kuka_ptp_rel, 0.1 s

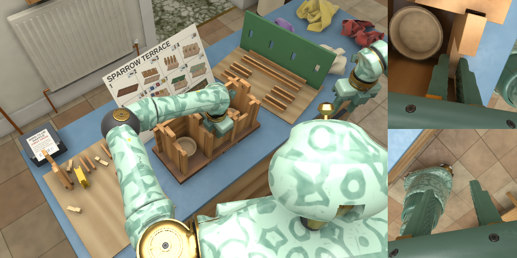R joints 107 65 -96 112 -121 115 10, 415 -322 264, 1 0 -100, -1 -100 0, 44. L joints 93 21 -104 93 111 -82 37, 469 50 127, 6 -10 -99, -86 -51 0, 11. Torso joints 425. Base. Camera -79 210 1005, 55 -8 -83, -14 -99 0

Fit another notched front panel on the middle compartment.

L: PTP_REL {A1 -0.50, A2 -0.02, A3 -0.06, A4 -0.34, A5 -0.49, A6 0.31, A7 -0.32}
L: GRIP(0.2)
